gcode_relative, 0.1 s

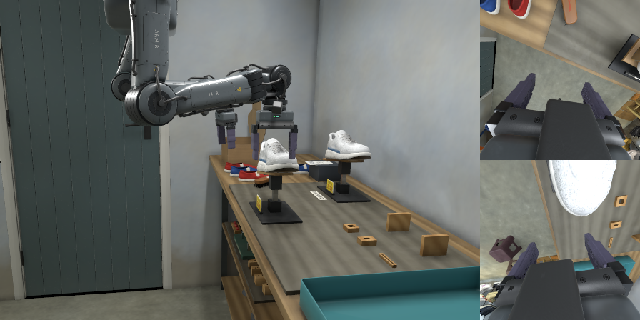R 349 -160 246, 0 -7 -100, 100 1 0, 94. L 282 312 200, 7 1 -100, 22 -98 0, 94. Base. Camera 65 -1234 463, 17 96 -21, 99 -17 2

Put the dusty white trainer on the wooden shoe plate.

T1 G91 G1 X-8.4 Y-14.3 Z-2.0
